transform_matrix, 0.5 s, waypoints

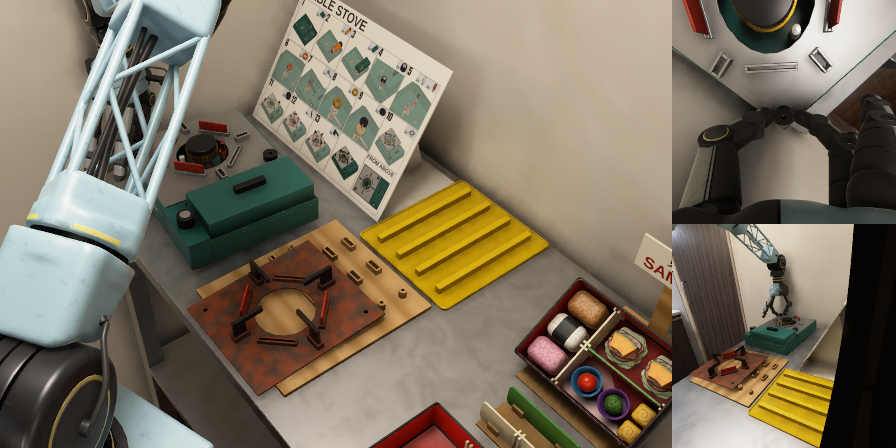R 659 516 95, 0 -1 -100, -96 -27 1, 26, tips 0 -26 176, 30 105 172, 0 24 178, -30 104 172. Camera -116 -457 969, 61 41 -68, 56 -83 1
matrix: 0.270 -0.963 -0.004 0.659 -0.963 -0.270 -0.006 0.516 0.005 0.006 -1.000 0.095; gripper: 0.026; thumb: 0.000 -0.026 0.176; index: 0.030 0.105 0.172; middle: 0.000 0.024 0.178; ring: -0.030 0.104 0.172

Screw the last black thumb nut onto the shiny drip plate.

matrix: -0.031 -0.999 -0.008 0.659 -1.000 0.031 -0.001 0.517 0.001 0.008 -1.000 0.095; gripper: 0.006; thumb: 0.000 -0.016 0.173; index: 0.030 0.108 0.169; middle: 0.000 0.010 0.174; ring: -0.030 0.108 0.169
